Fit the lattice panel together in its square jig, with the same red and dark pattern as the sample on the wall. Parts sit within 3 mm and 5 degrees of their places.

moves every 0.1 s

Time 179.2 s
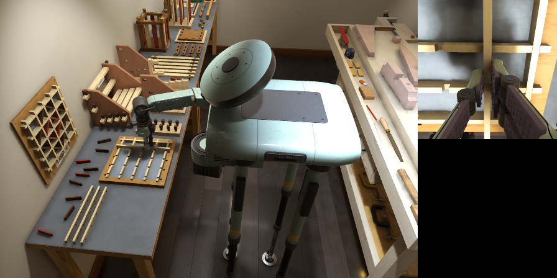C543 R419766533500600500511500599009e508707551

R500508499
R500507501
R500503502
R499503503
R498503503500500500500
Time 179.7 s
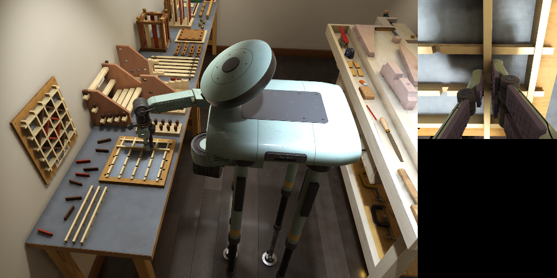C543 R419768534500600500511500599009e508708551

hold
R498502501
R498502499
R498503498
R498505498
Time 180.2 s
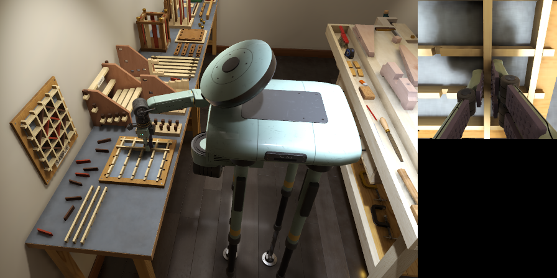C543 R418768533500600500511500599009e507708551

R499505499
R499505500
R499505500
hold
R499502499
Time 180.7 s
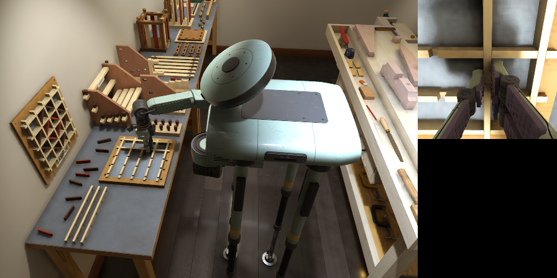C543 R418770533500600500511500599008e507709551

hold
hold
R500500500500500500500
hold
hold
hold
R500500500500500500510
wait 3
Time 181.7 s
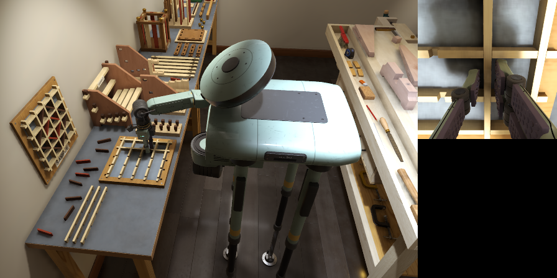C543 R418770533500600500511500599019e507708551

R498496498500499500500
R495484493500497500500
R488477482500491500500
R478483465500481500500
R470493450500473500500
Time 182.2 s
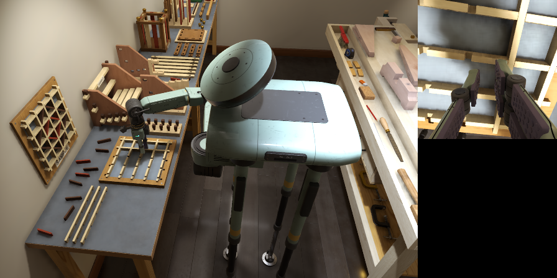C543 R412763523500600500492500600019e500705551

R466499444500470500500
R466500444500470500500
R466500444499470500500
R465500444499469500500
R465500444499469500500
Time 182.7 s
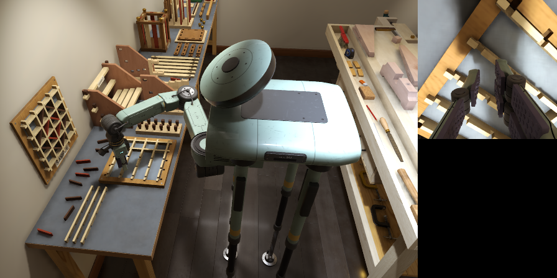C543 R394763495501600500442500581019e470704548

R465500443500470501500
R465500443500470501500
R466500444500470501500
R466500445500470500500
R467501447499471501500
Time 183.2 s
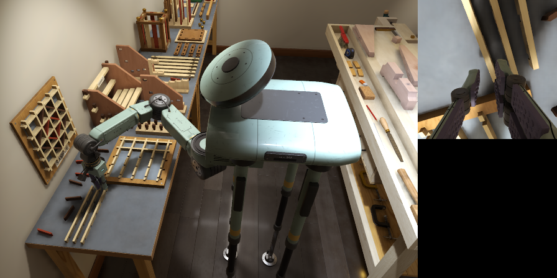C543 R376763466501600501408500540019e441705533

R469501449499473501500
R474503458499477501500
R483507474500485501500
R491509487500492501500
R496506495
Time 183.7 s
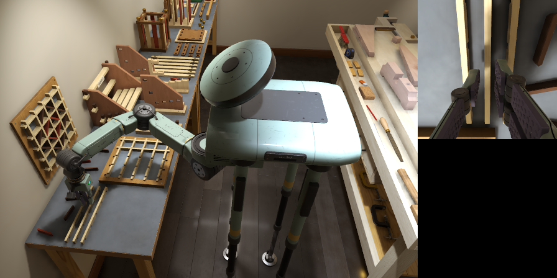C543 R366766450500600501401500511019e425708518

hold
hold
hold
hold
R501508501
R501517501e500513503
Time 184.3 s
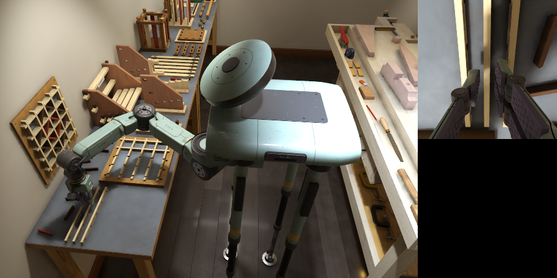C543 R367768450500600500401500511019e425708519

R501519501e500514503
R500514500e500510502
R500507500e500502500
R500503500
hold
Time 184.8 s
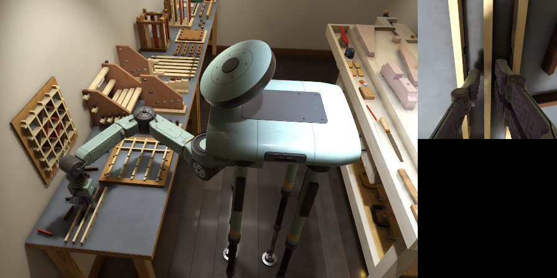C543 R367773450500600500401500511019e425712519

hold
hold
hold
R500500500500500500481
hold
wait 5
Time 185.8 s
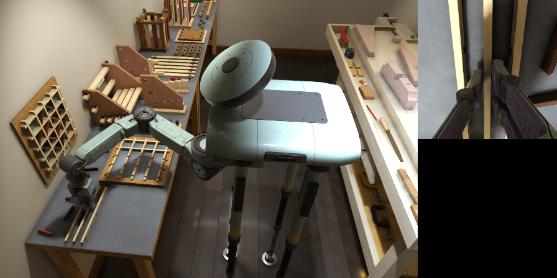C543 R367773450500600500401500511010e425712519

hold
hold
hold
R500492500
R500478500
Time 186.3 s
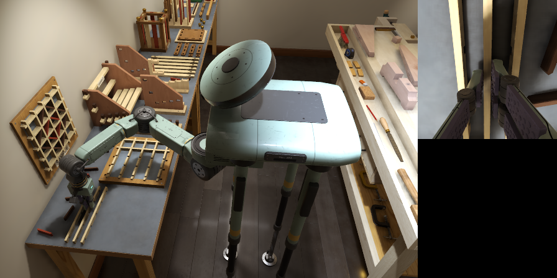C543 R367772450500600500401500511008e425712519

R507470510500506500500
R519472526500517500500
R529482541500526500500
R534491547499531499500
R536498549499532499500
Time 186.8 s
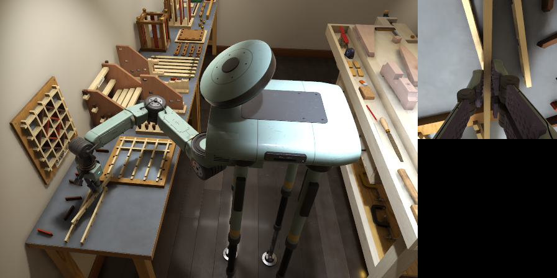C543 R375761462499600500407499536008e438705531

R536500549500533499500
R535501548500532499500
R535501548500532499500
R535501548500532499500e554500523
R535500549500532499500
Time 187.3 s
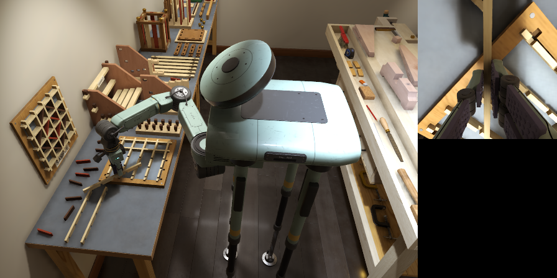C543 R393761486499600500441500581008e466703546

R536500550500532499500
R535500548500531499500
R534501546501531499500
R530501541500528499500
R523504532500521499500
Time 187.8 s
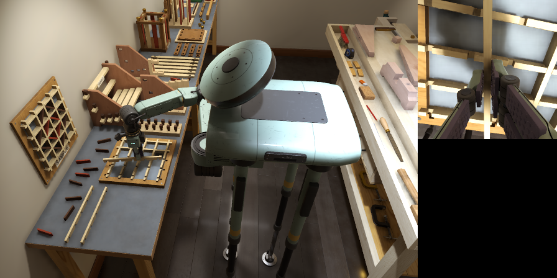C543 R413761513500600500498500600008e495702551

R515507521500513500500
R507507511501507500500
R502504504
hold
hold
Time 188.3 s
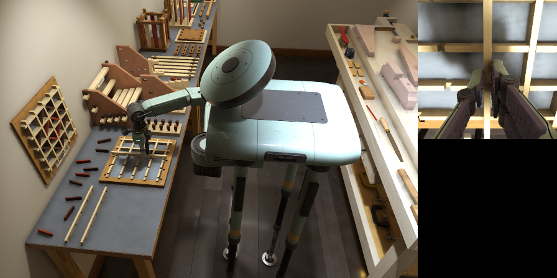C543 R417763519500600500511500599008e501703551

hold
R501504500
R502507501
R502507499
R501504497
R501506497
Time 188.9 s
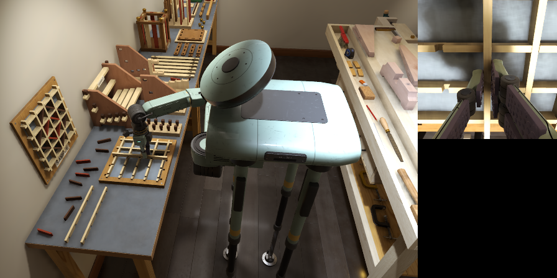C543 R417765519500600500511500599008e502704551

R500508499
R500507501
R500503502
R499503503
R498503503
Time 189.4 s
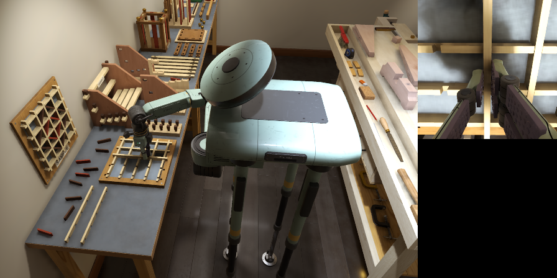C543 R417767518500600500511500599008e502705551

R497503502
R497504501
R498503500
R498501498
R498502498
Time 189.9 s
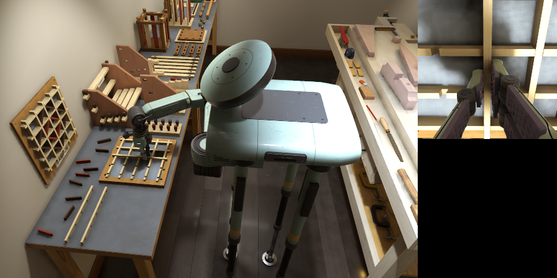C543 R417768519500600500511500599009e501705551

R499504499
R499506499
R499505500
R499503499
hold
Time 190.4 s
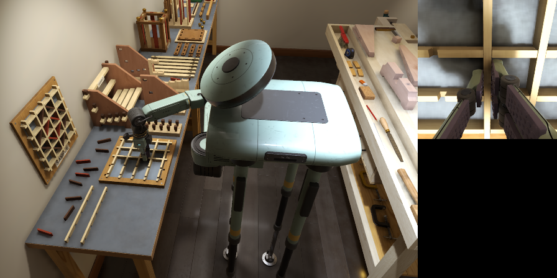C543 R417770518500600500511500599008e501706552

hold
R500500500500500500500
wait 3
R500500500500500500510
R500500500500500500509
hold
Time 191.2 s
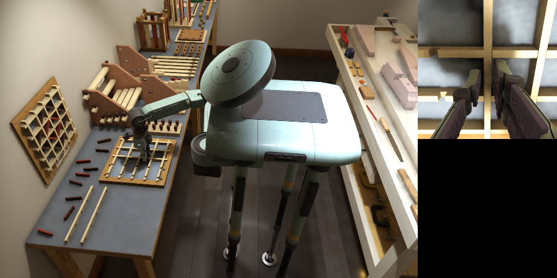C543 R417770518500600501511499599018e501706552

hold
R498496499500499500500
R495485495499497500500
R489479487499492500500
R476483472500482500500
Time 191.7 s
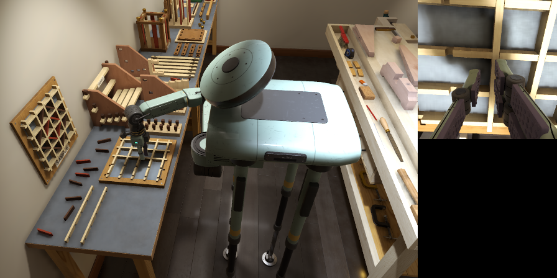C543 R414764515500600500503500600018e498704551

R465492459500473500500
R460498453500469500500
R460499453500469500500
R461500454500469501500
R460500454500469501500
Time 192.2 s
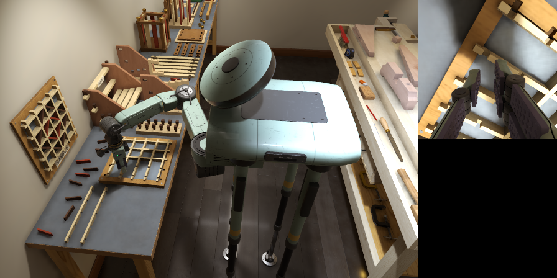C543 R393763492500600500451500587018e468703547

R460500453500469501500
R460500453499469500500
R460500453499469500500
R460500453500469501500
R461500454500469501500
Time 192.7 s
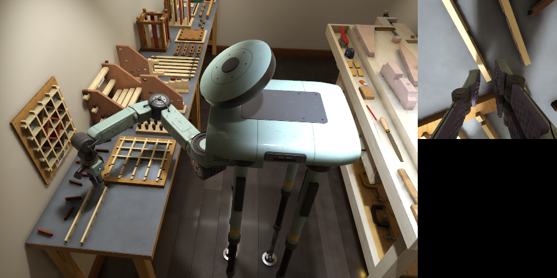C543 R373762468501600500413500549018e440705532

R462501455500470501500
R465502459499473501500
R472504468499478501500
R481507480500486501500
R490508490500493501500
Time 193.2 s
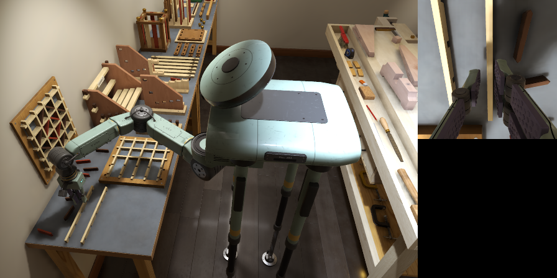C543 R359765451501600501401501512018e423707515

R496506497
hold
R500500501
hold
R500503500
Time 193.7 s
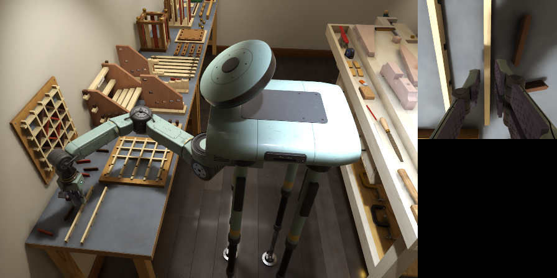C543 R358765451500600500401500511018e422708515

R500511500
R500517501
R500518501
R501513500
hold
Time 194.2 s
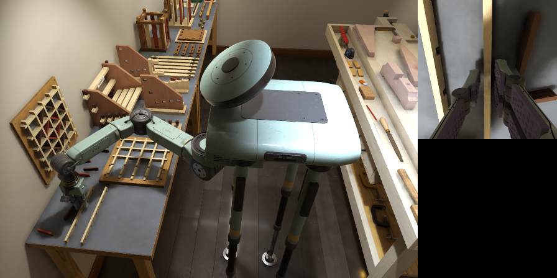C543 R358772451500600500401500512018e422712515

R500501500
hold
hold
R500500500500499500482
hold
hold
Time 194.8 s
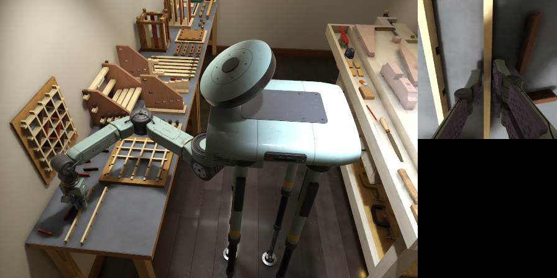C543 R358772451500600500401500511013e422712515

hold
hold
hold
R500495500
R500481501
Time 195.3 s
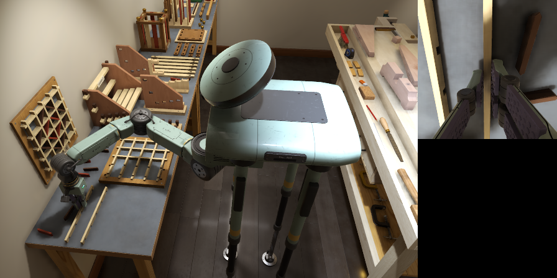C543 R358771451500600500401500511009e422711515

R506470506500505500500
R519470518500516500500
R531479530500525500500e528488531
R538489536500530500500e535494537
R540497537500531499500
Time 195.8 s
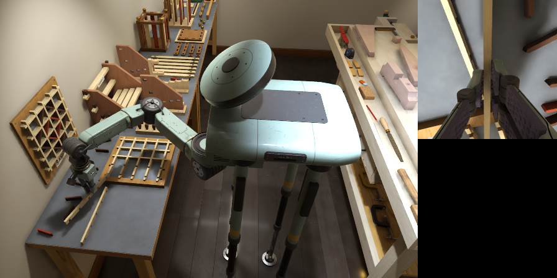C543 R369760461499600500408499540008e433705526

R540501537500532499500
R539501537499532499500
R541501538500533499500
R541500538500532499500
R540500537500532499500
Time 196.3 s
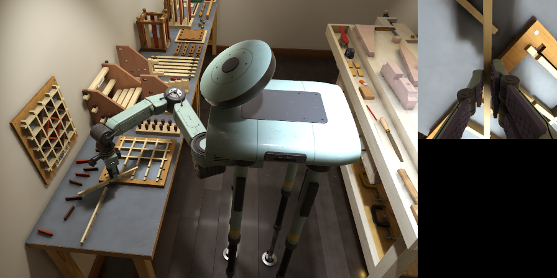C543 R392760482499600500449499586008e456702542

R539500537500532499500
R540500538500532499500
R539501537500531499500
R534502533500528500500
R529504528500524500500
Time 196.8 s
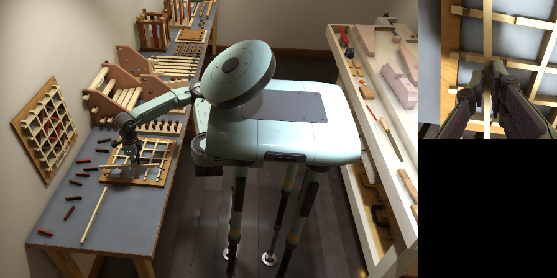C543 R411761500499600500500500600008e485700550

R519506518500515499500
R510507509500508499500
R503505503
hold
hold
hold
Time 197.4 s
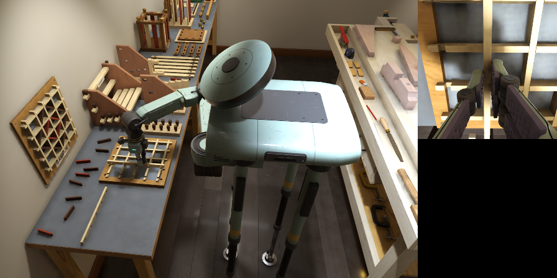C543 R415763504500600500511500599008e493700551

R501504501
R502508501
R501507499
R500504497
R500507497
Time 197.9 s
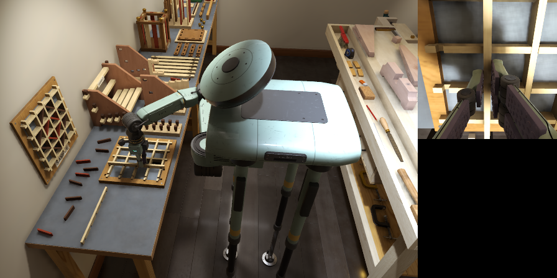C543 R415765503500600500511500599009e492701551

R500508499
R500506502
R500503503
hold
R499503503
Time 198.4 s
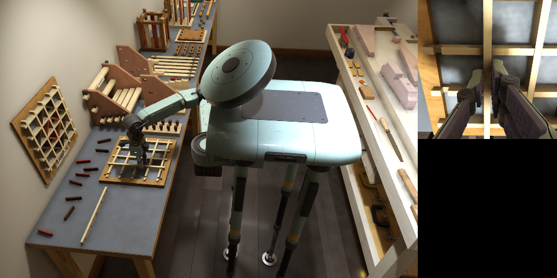C543 R415767504500600500511501599008e493702551

R498503503
R497503501
R498503500
R498503498
R498505498
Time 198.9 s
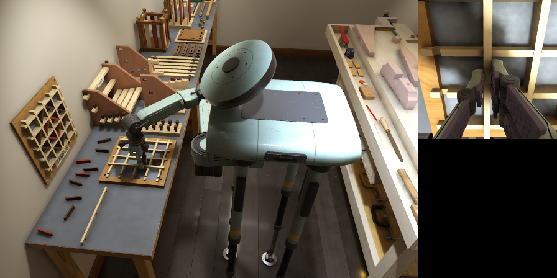C543 R415767504500600500511500599008e492702551

R499507499
R499506500
R499505500
hold
hold
R500500500500500500500
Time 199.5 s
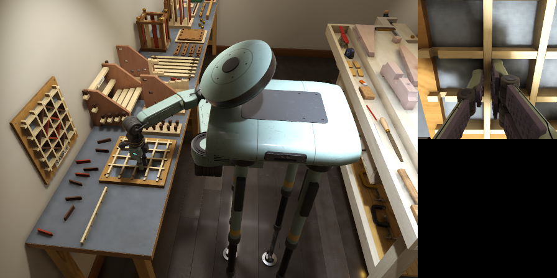C543 R415770504500600500511500599008e491703551

hold
hold
hold
R500500500500500500510
R500500500500500500509
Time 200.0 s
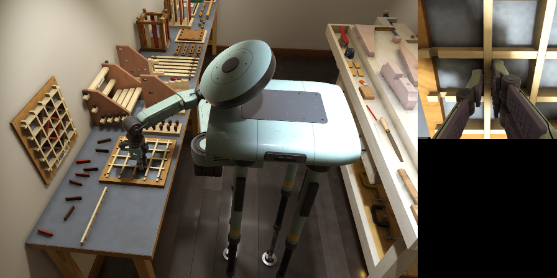C543 R415770504500600500511500599013e491703551

hold
hold
R498496498500498500500
R494485493500495501500
R488478485500488501500
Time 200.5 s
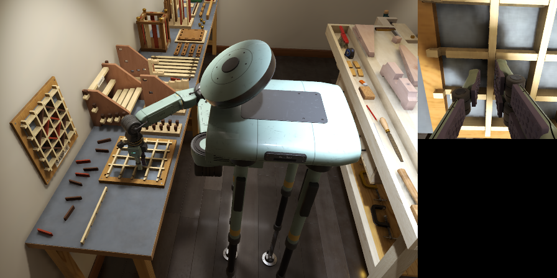C543 R414767503500600500508500600018e490702551

R480483472500477500500
R473493462500469499500
R469499458500466499500
R469500458500465500500
R469500458499465501500
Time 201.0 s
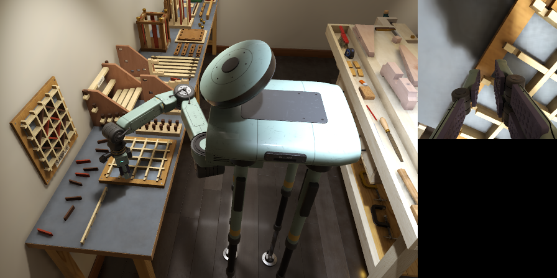C543 R399762483500600500452500588018e467701546

R470500458499465501500
R470500458500466500500
R469500458500465500500
R469500458500465501500
R470501459500466501500
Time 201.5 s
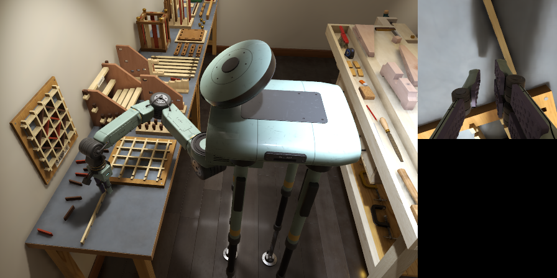C543 R383763461500600500410500544018e441704533

R473502463500469501500
R477504469499474501500
R485507479499482501500
R492508489500490500500
hold
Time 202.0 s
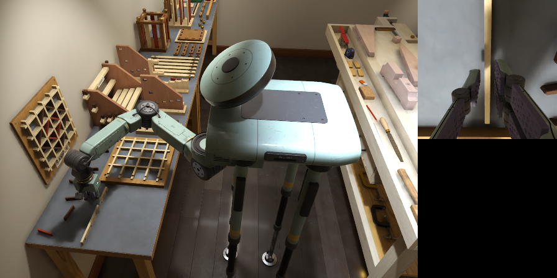C543 R375765449501600500401501510018e428707522

hold
R500500501
hold
R500503500
R500511501
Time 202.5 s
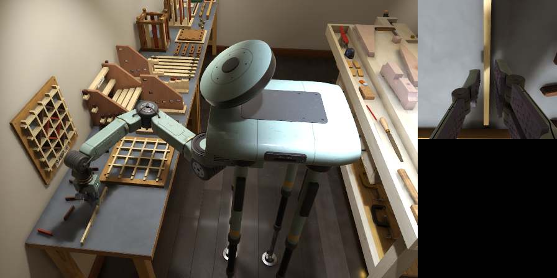C543 R374766449500600500401500511018e428707522

R501518501
R501518500
R500513500
hold
hold
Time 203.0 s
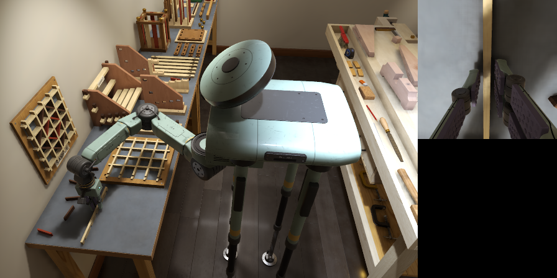C543 R375773449500600500401500511018e428710522

hold
R500500498
R500500497
hold
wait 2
R500500500500501500482
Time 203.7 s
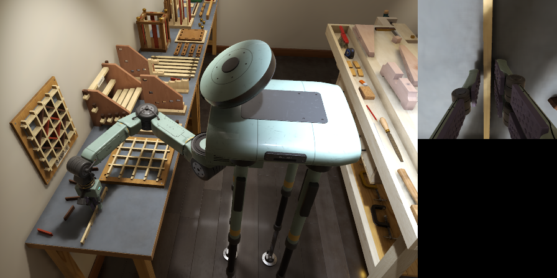C543 R375773449500600500401500511017e428710522

hold
hold
hold
hold
hold
